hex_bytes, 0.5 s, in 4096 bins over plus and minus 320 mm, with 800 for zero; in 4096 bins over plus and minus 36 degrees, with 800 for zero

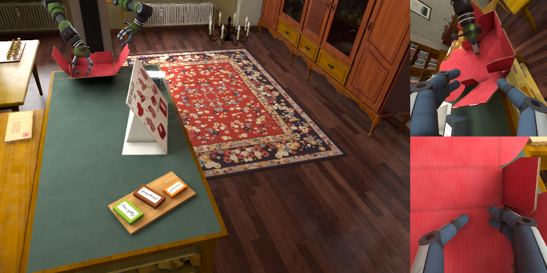R -671 919 1756, 7 78 -62, -96 -12 -26, 35, tips 0 -27 145, 12 25 147, -12 26 146. L -465 795 1943, -60 48 -64, 0 80 60, 66, tips 0 42 146, 12 -40 147, -12 -41 147. Base. Camera 942, 4 61 79, 100 -6 0

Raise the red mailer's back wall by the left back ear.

7DF7EE7EA67679FA14AB58008008008008008008008008007CA7AE8817BC5804487A5800800800800800800800800800800800800
